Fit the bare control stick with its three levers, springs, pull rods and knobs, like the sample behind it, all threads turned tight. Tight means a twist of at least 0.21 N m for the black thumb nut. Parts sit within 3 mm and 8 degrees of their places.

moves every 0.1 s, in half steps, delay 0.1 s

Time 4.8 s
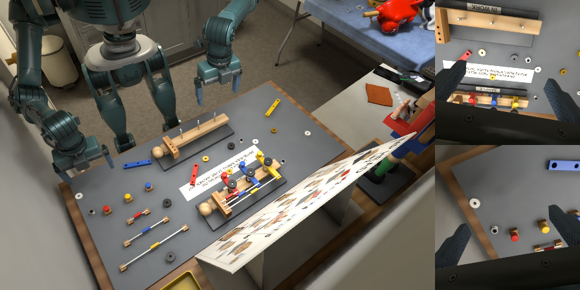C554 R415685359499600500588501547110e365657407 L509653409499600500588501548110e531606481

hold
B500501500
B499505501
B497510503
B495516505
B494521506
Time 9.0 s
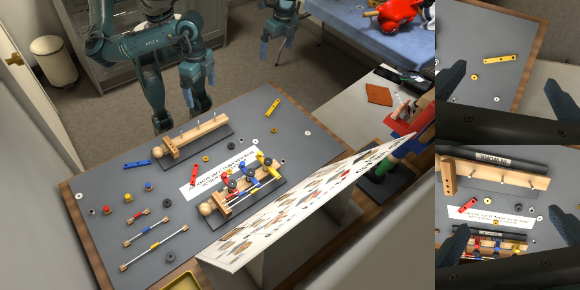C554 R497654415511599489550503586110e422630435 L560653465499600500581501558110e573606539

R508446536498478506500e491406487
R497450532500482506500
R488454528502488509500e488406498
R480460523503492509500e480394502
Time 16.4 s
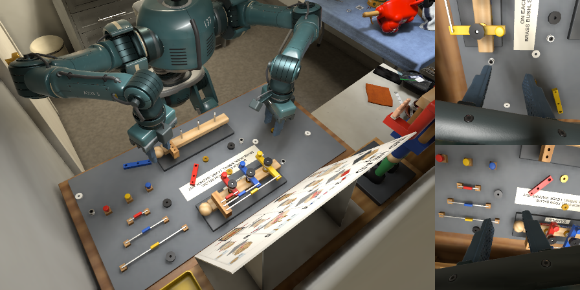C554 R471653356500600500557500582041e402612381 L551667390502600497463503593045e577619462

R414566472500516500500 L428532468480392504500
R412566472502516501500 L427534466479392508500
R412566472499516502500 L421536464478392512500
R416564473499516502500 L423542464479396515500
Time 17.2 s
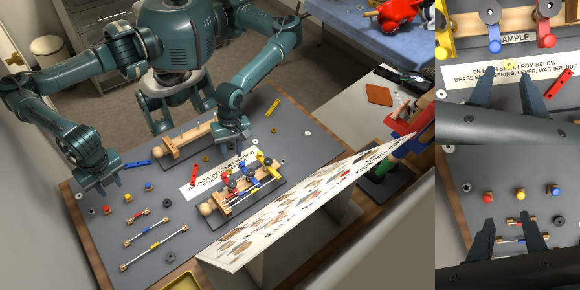C554 R432682344500600500576500565036e376634391 L520688376509597477405501468036e562622448

R420564474499512502500 L500574500
R430560477499510502500 L502552501
R448554485500508500500 L502528501
R471544491498506499500 L500508500
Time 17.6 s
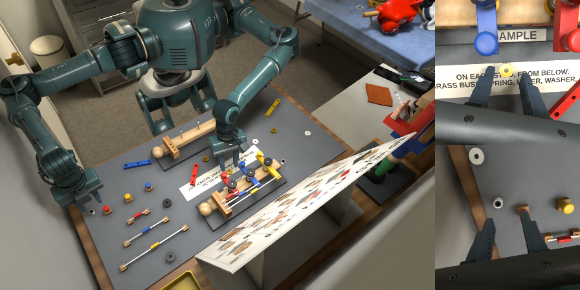C554 R416696339500600500581500559036e370641397 L520702376509597476406500465036e561630446

R489524497
hold
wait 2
L501502498
L503506497
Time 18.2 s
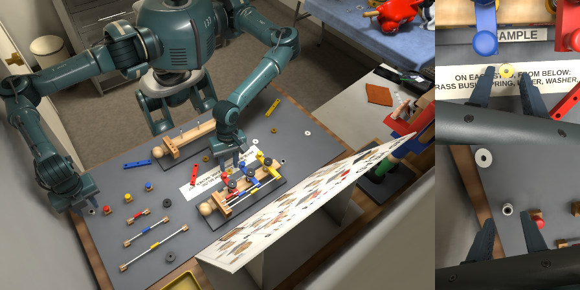C554 R413700338500600500582500557036e369642399 L520702376509597476406500465036e561630446

L504510495
L504510495
L504510495
L502510499
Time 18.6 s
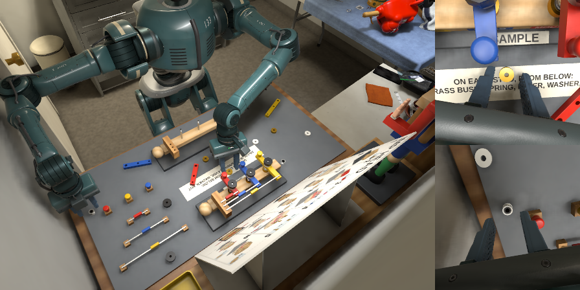C554 R413700338500600499582500557036e369642399 L521704375509597476406500465036e561632445

L500512500
L500512500
L500512500
L500512500
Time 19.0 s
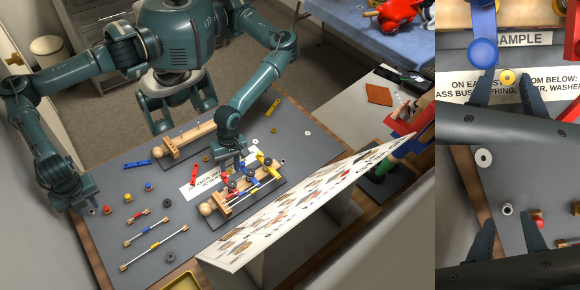C554 R413700338500600499582500557036e369642399 L521707375509597476406500465036e561633445

L498512499
L498510499
L500500500
hold
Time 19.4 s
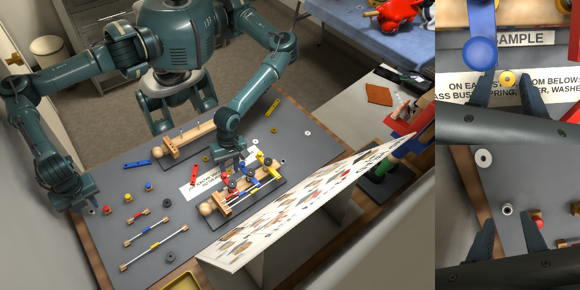C554 R413700338500600499582500557036e369642399 L521708374509597475406500465035e560634445

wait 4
L500500500500500500464
hold
hold
hold
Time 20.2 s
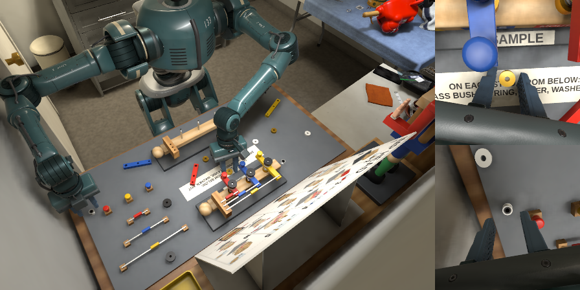C554 R413700338500600500582500557036e369642399 L521708374509597476406500465026e561634445

hold
hold
L499500502
L492496512
L484494525
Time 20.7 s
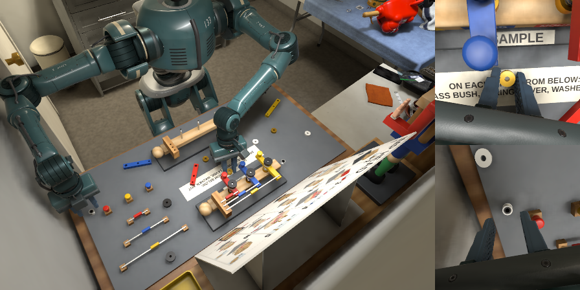C554 R413700338500600500582500557036e369642399 L521708375509597476406500465021e561634445

L481496528
L482504524
L489506516
hold
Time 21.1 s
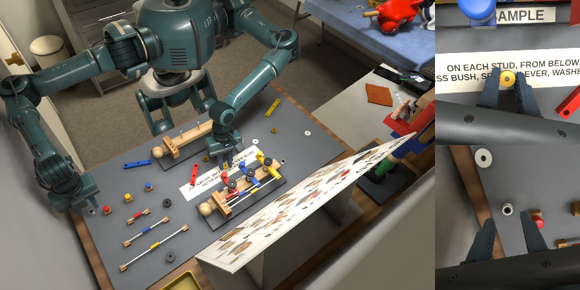C554 R413700338500600500582500557036e369642399 L517708380509597476406500465021e561632446

hold
L501500498500500500515
hold
L500500500
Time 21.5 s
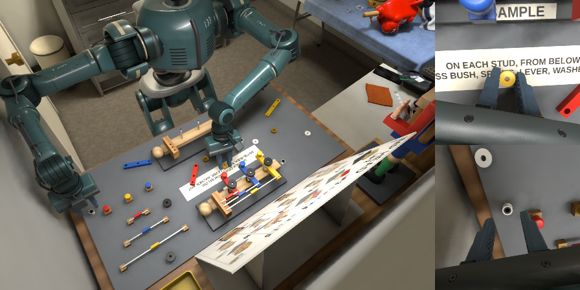C554 R413700338500600500582500557036e369642399 L517708380509597476406500465026e562632446

hold
L500500500502500501500
L500500500513500504500
L499500502529502509500
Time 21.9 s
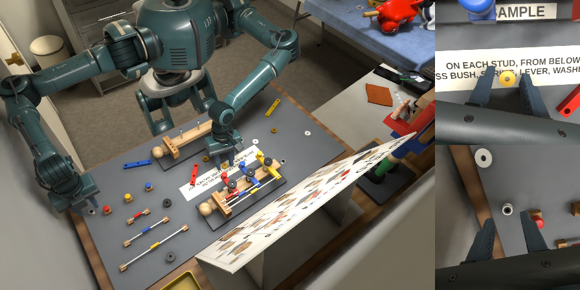C554 R413700338500600499582500557036e369642399 L517708380509597476406500465036e561632446

L499502504534502512500
L497504503530500511500
L499506502519500506500
L499506502
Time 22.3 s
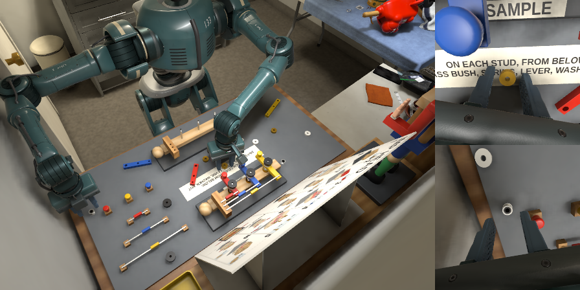C554 R413700338500600499582500557036e369642399 L516709381501600499406500466036e558637443

hold
hold
L500504500500500500464
hold
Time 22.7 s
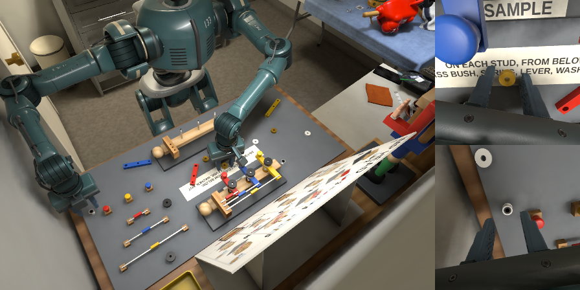C554 R413700338500600499582500557036e369642399 L516709381500600500406500466036e557638443

hold
hold
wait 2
L502496501
L502478501
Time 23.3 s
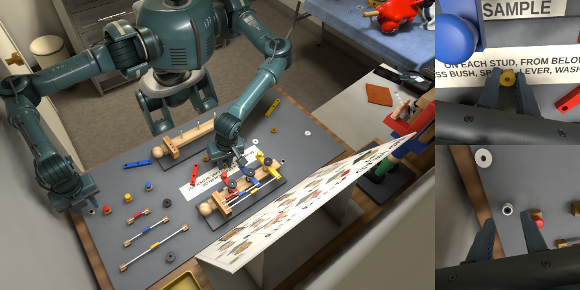C554 R413700338500600499582500557036e369642399 L516709381500600500406500466021e557638443

L497454503500514500500
L482436511500554500500
L470432516500590500500
L465438519500602500500
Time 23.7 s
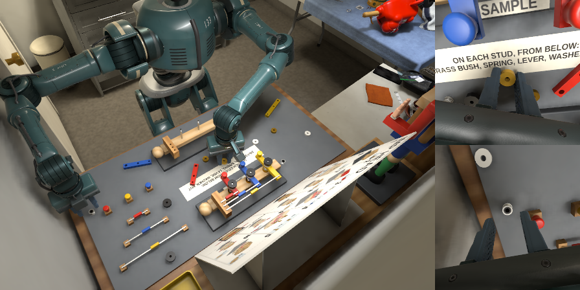C554 R413700338500600500582500557036e369642399 L515700382500600500401500483021e557634443

L465444519502604501500
L465448521502606501500
L465454521500606500500
L462458522500606500500
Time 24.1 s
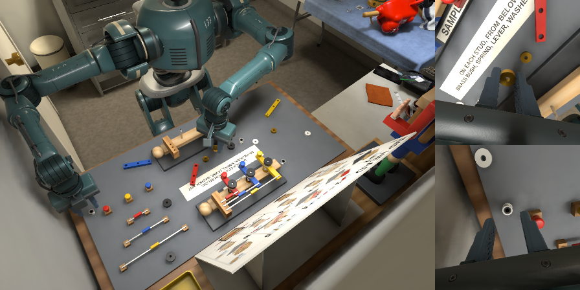C554 R413700338500600500582500557036e369642399 L507688386500600500417500556021e556628443

L460464521502604501500
L455468524502606501500
L452472527500606500500
L450478529500604500500
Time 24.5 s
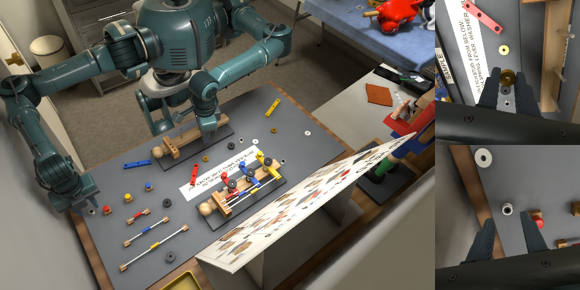C554 R413700338500600500582500557036e369642399 L498680391500600500481500598021e553626443

L447482530502604501500
L443482531502602501500
L445482531500594500500
L455486526500574500500
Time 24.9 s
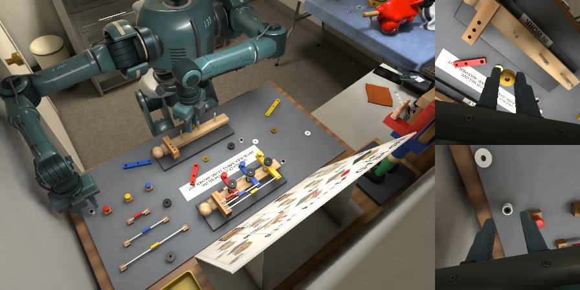C554 R413700338500600500582500557036e369642399 L487675398500600500554500584021e548625441

L468490517502548501500
L485496508
L497498503500504500500
L500500500
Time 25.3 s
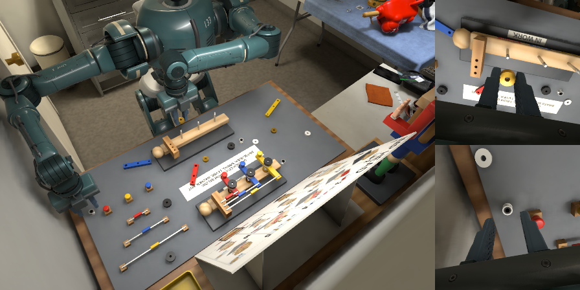C554 R413700338500600500582500557036e369642399 L479673402500600501582500557021e544625440

hold
L500502500500500500500
L499506502
L497510503
